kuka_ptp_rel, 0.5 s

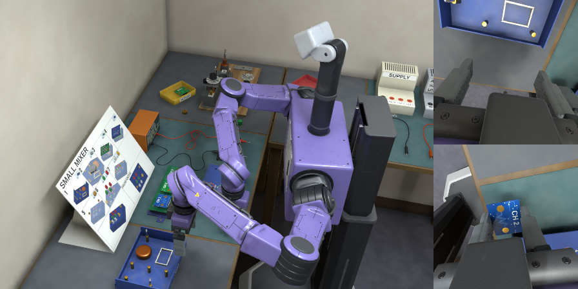R joints 107 -13 86 90 -44 -98 50, 296 181 51, 1 1 -100, 99 -15 0, 43. L joints 155 71 40 117 -31 -114 68, 417 328 132, 0 0 -100, -15 -99 0, 94. Torso joints 603. Base. Camera 276 1250 1246, 5 -77 -64, -100 -9 3

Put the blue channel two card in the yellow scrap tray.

R: PTP_REL {A1 2.41, A2 19.65, A3 -0.04, A4 13.64, A5 3.21, A6 -2.44, A7 -0.62}
R: GRIP(31.5)
L: PTP_REL {A1 -0.03, A2 0.13, A3 -0.03, A4 0.06, A5 -0.12, A6 0.02, A7 -0.03}
